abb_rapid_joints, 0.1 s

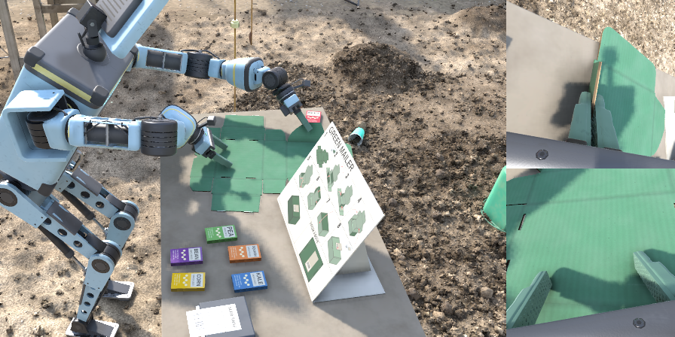R joints 129 12 -115 114 34 -70 105, 527 32 818, 71 23 -66, 30 -95 0, 96. L joints 102 28 -60 58 74 -48 36, 790 199 847, 63 -42 -66, 5 -82 57, 3. Torso joints 324. Base. Camera 817 -1610 1948, -10 81 -58, 99 13 1
T_ROB_R: MoveAbsJ [129.1,12.1,-114.7,114.5,33.9,-70.2,104.8], vmax, fine, tool0;
T_ROB_R: g_MoveTo 96.0;
T_ROB_L: MoveAbsJ [101.9,27.9,-60.1,58.0,73.9,-48.3,35.9], vmax, fine, tool0;
T_ROB_L: g_MoveTo 2.6;
Set_torso [324.1];
Set_base [0.0,0.0,0.0];

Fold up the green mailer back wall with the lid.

T_ROB_R: MoveAbsJ [128.0,11.8,-115.6,113.2,35.3,-68.9,104.0], vmax, fine, tool0;
T_ROB_L: MoveAbsJ [102.5,32.1,-58.7,66.0,76.0,-51.1,30.7], vmax, fine, tool0;
T_ROB_L: g_MoveTo 0.0;
